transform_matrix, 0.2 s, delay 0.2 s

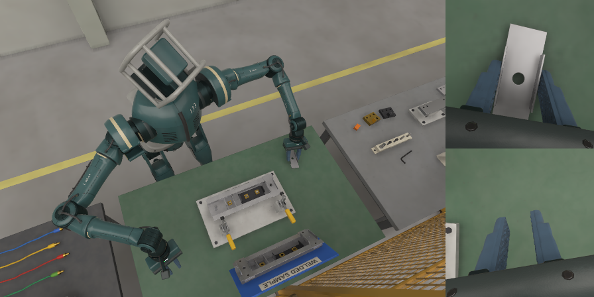R 529 -324 1017, 42 0 -91, 1 -100 1, 25. L 444 439 839, 38 -19 -91, -46 -89 -1, 41. Base. Camera 655 -239 2067, -34 30 -89, 61 79 3
right matrix: 0.906 0.009 0.423 0.529 0.011 -1.000 -0.004 -0.324 0.423 0.008 -0.906 1.017; gripper: 0.025
left matrix: 0.802 -0.465 0.375 0.444 -0.426 -0.885 -0.187 0.439 0.419 -0.010 -0.908 0.839; gripper: 0.041
base: 0.000 0.000 0.000

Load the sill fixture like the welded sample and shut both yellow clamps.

left matrix: 0.801 -0.465 0.376 0.443 -0.426 -0.885 -0.187 0.438 0.420 -0.010 -0.907 0.844; gripper: 0.030
